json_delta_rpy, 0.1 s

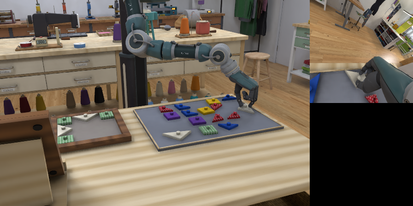R 598 -91 33, 1 2 -100, 93 37 1, 8, tips 15 30 124, 16 63 126, 6 44 74, -10 40 66, -21 39 59. Base. Camera 1032 -1111 458, -62 70 -36, 76 66 -2

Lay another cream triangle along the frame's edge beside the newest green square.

{"arm": {"position": {"x": 0.3, "y": -0.1, "z": -0.4}, "grip": 0.01, "thumb": {"thumb_x": 0.0, "thumb_y": 2.7, "thumb_z": -0.1}, "index": {"index_x": 0.0, "index_y": -2.4, "index_z": 0.0}}}
